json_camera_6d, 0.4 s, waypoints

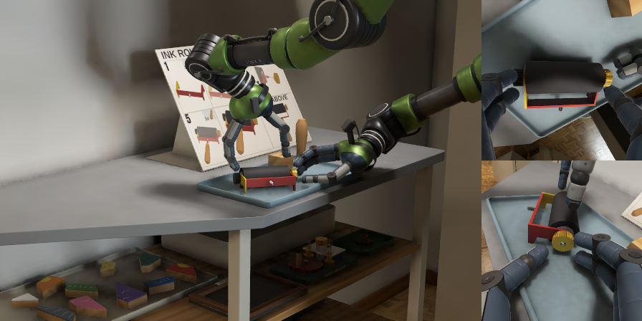R 136 25 1701, -94 32 -12, -28 -51 82, 28, tips 0 -23 145, 12 21 146, -12 22 147. L 39 -8 1671, 16 95 28, 96 -22 19, 96, tips 0 58 146, 12 -56 147, -12 -55 147. Base. Camera 473, 1 -97 -25
{"right": {"position": [0.136, 0.025, 1.701], "rotation": [-0.201, -0.800, -0.565, -0.282, -0.505, 0.816], "gripper": 0.028, "thumb": [0.000, -0.023, 0.145], "index": [0.012, 0.021, 0.146], "middle": [-0.012, 0.022, 0.147]}, "left": {"position": [0.039, -0.008, 1.671], "rotation": [-0.244, -0.239, 0.940, 0.956, -0.222, 0.192], "gripper": 0.096, "thumb": [0.000, 0.058, 0.146], "index": [0.012, -0.056, 0.147], "middle": [-0.012, -0.055, 0.147]}, "base": [0.000, 0.000, 0.000]}

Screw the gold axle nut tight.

{"right": {"position": [0.129, 0.027, 1.700], "rotation": [-0.207, -0.804, -0.558, -0.284, -0.496, 0.821], "gripper": 0.029, "thumb": [0.000, -0.024, 0.145], "index": [0.012, 0.022, 0.146], "middle": [-0.012, 0.022, 0.147]}, "left": {"position": [0.039, -0.005, 1.671], "rotation": [-0.245, -0.233, 0.941, 0.956, -0.218, 0.195], "gripper": 0.089, "thumb": [0.000, 0.054, 0.146], "index": [0.012, -0.054, 0.147], "middle": [-0.012, -0.053, 0.147]}, "base": [0.000, 0.000, 0.000]}
